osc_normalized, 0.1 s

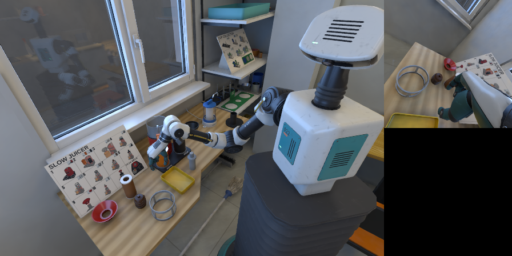R 501 -304 186, 0 0 -100, 93 38 0, 31, tips 16 15 125, 16 79 126, 6 43 73, -10 40 64, -21 39 58. Base. Camera 423 413 884, -11 -81 -57, -98 17 -5

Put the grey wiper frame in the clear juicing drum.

[0.006, 0.132, -0.074, 0.000, 0.000, 0.000, -0.03, 0.000, 0.000, 0.000, 0.000, 0.000, 0.000, 0.000, 0.000, 0.000, 0.000, 0.000, 0.000, 0.000, 0.000, 0.000, 0.000, 0.000, 0.000]
